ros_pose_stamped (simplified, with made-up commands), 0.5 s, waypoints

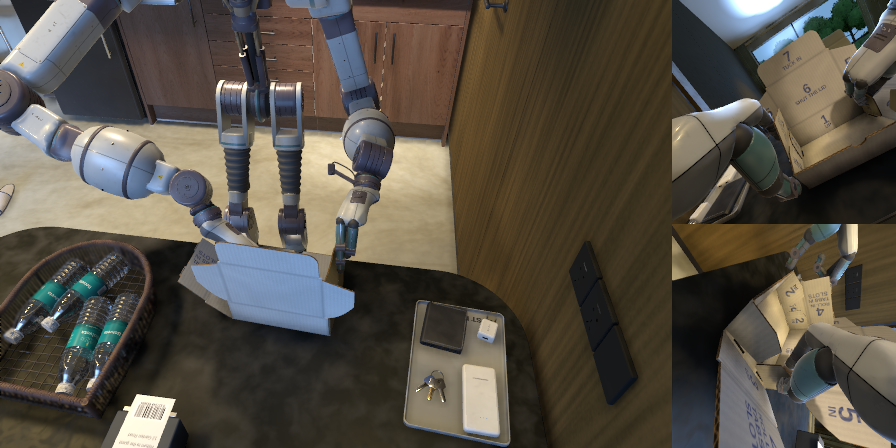R 624 63 59, 64 -7 -76, 11 99 1, 0, tips 21 50 152, 25 67 154, 9 56 78. L 536 307 95, 49 -10 -86, -86 11 -50, 52, tips 21 -8 154, 21 -108 155, 8 -54 93. Base. Camera 1261 335 910, -72 -5 -70, -7 100 0
right_pose: {position: {x: 0.6243, y: 0.0632, z: 0.0587}, orientation: {x: 0.054, y: 0.937, z: -0.017, w: 0.344}}
right_gripper: {position: 0.0000}
right_thumb: {thumb_x: 0.0210, thumb_y: 0.0499, thumb_z: 0.1522}
right_index: {index_x: 0.0248, index_y: 0.0670, index_z: 0.1544}
right_middle: {middle_x: 0.0086, middle_y: 0.0561, middle_z: 0.0785}
left_pose: {position: {x: 0.5365, y: 0.3068, z: 0.0952}, orientation: {x: -0.633, y: 0.729, z: -0.206, w: 0.159}}
left_gripper: {position: 0.0524}
left_thumb: {thumb_x: 0.0214, thumb_y: -0.0082, thumb_z: 0.1536}
left_index: {index_x: 0.0211, index_y: -0.1079, index_z: 0.1548}
left_middle: {middle_x: 0.0083, middle_y: -0.0541, middle_z: 0.0928}
base: {forward: 0.0000, left: 0.0000, turn_left: 0.000}

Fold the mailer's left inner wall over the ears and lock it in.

right_pose: {position: {x: 0.6252, y: 0.0626, z: 0.0537}, orientation: {x: 0.054, y: 0.938, z: -0.020, w: 0.342}}
right_thumb: {thumb_x: 0.0298, thumb_y: 0.0729, thumb_z: 0.1432}
right_index: {index_x: 0.0292, index_y: 0.0435, index_z: 0.1436}
right_middle: {middle_x: 0.0086, middle_y: 0.0561, middle_z: 0.0784}
left_pose: {position: {x: 0.5395, y: 0.2882, z: 0.0880}, orientation: {x: -0.599, y: 0.743, z: -0.235, w: 0.183}}
left_gripper: {position: 0.0414}
left_thumb: {thumb_x: 0.0213, thumb_y: -0.0161, thumb_z: 0.1535}
left_index: {index_x: 0.0214, index_y: -0.0997, index_z: 0.1547}
left_middle: {middle_x: 0.0083, middle_y: -0.0536, middle_z: 0.0893}
base: {forward: 0.0001, left: 0.0000, turn_left: 0.000}
